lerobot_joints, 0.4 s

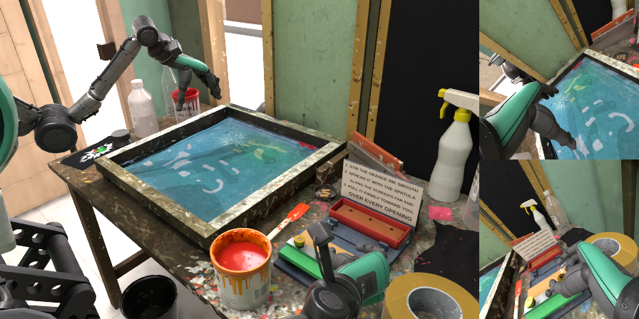R joints -3 67 -14 85 164 -18 -31, 525 -406 115, 45 77 -45, 87 -50 0, 21, tips 15 22 124, 15 72 125, 6 44 74, -10 40 66, -21 39 59. L joints 38 7 -18 107 5 -99 20, 555 125 235, 0 0 -100, -100 0 0, 96, tips 15 12 123, 21 -106 124, 4 -106 125, -13 -107 122, -28 -104 102. Torso joints 259. Base. Camera 118 -705 597, 48 72 -51, 81 -58 -7
{"right_j1.pos": -3.3, "right_j2.pos": 67.0, "right_j3.pos": -13.9, "right_j4.pos": 85.1, "right_j5.pos": 163.6, "right_j6.pos": -17.7, "right_j7.pos": -30.8, "right_grip.pos": 22, "right_thumb_x.pos": 15.1, "right_thumb_y.pos": 21.6, "right_thumb_z.pos": 124.2, "right_index_x.pos": 15.4, "right_index_y.pos": 72.3, "right_index_z.pos": 125.2, "right_middle_x.pos": 6.4, "right_middle_y.pos": 43.5, "right_middle_z.pos": 74.5, "right_ring_x.pos": -10.0, "right_ring_y.pos": 40.1, "right_ring_z.pos": 65.8, "right_little_x.pos": -21.4, "right_little_y.pos": 38.5, "right_little_z.pos": 59.5, "left_j1.pos": 37.7, "left_j2.pos": 7.2, "left_j3.pos": -18.2, "left_j4.pos": 106.6, "left_j5.pos": 5.1, "left_j6.pos": -99.1, "left_j7.pos": 19.7, "left_grip.pos": 100, "left_thumb_x.pos": 15.0, "left_thumb_y.pos": 12.0, "left_thumb_z.pos": 123.1, "left_index_x.pos": 21.1, "left_index_y.pos": -105.7, "left_index_z.pos": 124.2, "left_middle_x.pos": 4.0, "left_middle_y.pos": -106.2, "left_middle_z.pos": 125.3, "left_ring_x.pos": -12.6, "left_ring_y.pos": -106.9, "left_ring_z.pos": 121.5, "left_little_x.pos": -28.1, "left_little_y.pos": -104.4, "left_little_z.pos": 102.2, "t1.pos": 259.5, "forward.pos": 0.0, "left.pos": 0.0, "turn_left.pos": 0.0}

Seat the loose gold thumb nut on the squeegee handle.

{"right_j1.pos": -4.8, "right_j2.pos": 65.3, "right_j3.pos": -12.0, "right_j4.pos": 85.6, "right_j5.pos": 164.1, "right_j6.pos": -16.5, "right_j7.pos": -31.8, "right_grip.pos": 23, "right_thumb_x.pos": 15.1, "right_thumb_y.pos": 21.0, "right_thumb_z.pos": 124.3, "right_index_x.pos": 14.8, "right_index_y.pos": 72.2, "right_index_z.pos": 125.3, "right_middle_x.pos": 6.4, "right_middle_y.pos": 43.6, "right_middle_z.pos": 73.9, "right_ring_x.pos": -10.0, "right_ring_y.pos": 40.2, "right_ring_z.pos": 65.6, "right_little_x.pos": -21.1, "right_little_y.pos": 38.5, "right_little_z.pos": 59.5, "left_j1.pos": 37.7, "left_j2.pos": 7.2, "left_j3.pos": -18.3, "left_j4.pos": 106.6, "left_j5.pos": 5.1, "left_j6.pos": -99.1, "left_j7.pos": 19.7, "left_grip.pos": 100, "left_thumb_x.pos": 15.0, "left_thumb_y.pos": 12.0, "left_thumb_z.pos": 123.1, "left_index_x.pos": 21.1, "left_index_y.pos": -105.7, "left_index_z.pos": 124.2, "left_middle_x.pos": 4.0, "left_middle_y.pos": -106.2, "left_middle_z.pos": 125.3, "left_ring_x.pos": -12.6, "left_ring_y.pos": -106.9, "left_ring_z.pos": 121.5, "left_little_x.pos": -28.1, "left_little_y.pos": -104.4, "left_little_z.pos": 102.2, "t1.pos": 259.4, "forward.pos": 0.0, "left.pos": 0.0, "turn_left.pos": 0.0}
